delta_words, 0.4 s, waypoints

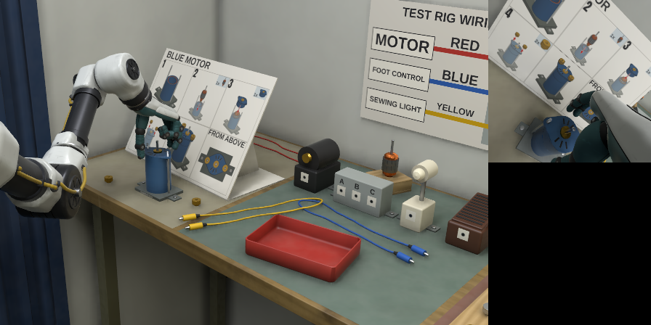R -189 506 1330, 0 100 0, 69 0 73, 76, tips 15 1 125, 24 92 125, 7 92 125, -10 41 66, -22 39 59. Base. Camera 1477, 1 38 93, 100 -2 0

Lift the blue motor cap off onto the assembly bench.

R right 1 down 14 tipaway 0 close 9t500504500i500495500m500495500r500500500l500500500 B500500500
